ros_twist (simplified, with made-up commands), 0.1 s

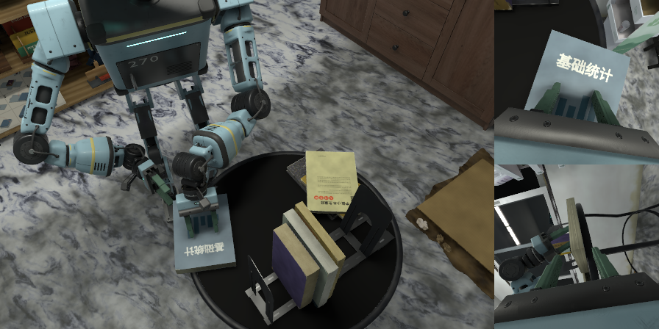R 433 -104 17, 94 34 0, 1 -1 -100, 58. L 604 -35 44, 45 -6 -89, -13 -99 0, 60. Base. Camera 1188 -82 1100, -57 19 -80, 35 94 -3

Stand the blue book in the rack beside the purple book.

right_twist: {linear: {x: 0.000, y: 0.000, z: 0.000}, angular: {x: 0.00, y: 0.00, z: 0.00}}
right_gripper: {position: 0.058}
left_twist: {linear: {x: 0.000, y: 0.000, z: 0.000}, angular: {x: 0.00, y: 0.00, z: 0.00}}
left_gripper: {position: 0.060}
cmd_vel: {linear: {x: 0.000, y: 0.000}, angular: {z: 0.00}}
